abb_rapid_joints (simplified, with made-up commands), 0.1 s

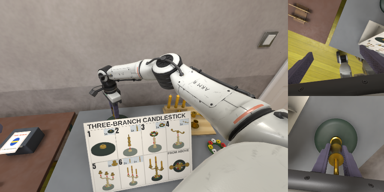R joints 92 17 -120 44 -66 72 113, 626 -223 96, 0 0 -100, 100 -2 0, 31. L joints 126 32 -105 86 -60 97 -128, 470 170 384, 0 0 -100, 0 -100 0, 128. Torso joints 372. Base. Head -38 37. Camera 139 -54 595, 63 -49 -60, -61 -79 0
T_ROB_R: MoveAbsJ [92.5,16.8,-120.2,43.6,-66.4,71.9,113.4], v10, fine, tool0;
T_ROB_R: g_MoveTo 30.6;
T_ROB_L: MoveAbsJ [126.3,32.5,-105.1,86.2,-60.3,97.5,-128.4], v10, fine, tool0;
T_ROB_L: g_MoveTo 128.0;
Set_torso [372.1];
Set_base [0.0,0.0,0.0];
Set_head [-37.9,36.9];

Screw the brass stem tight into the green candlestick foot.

T_ROB_R: MoveAbsJ [92.7,16.4,-121.7,43.4,-65.1,71.4,137.2], v60, fine, tool0;
T_ROB_R: g_MoveTo 0.5;
Set_head [-37.7,36.9];
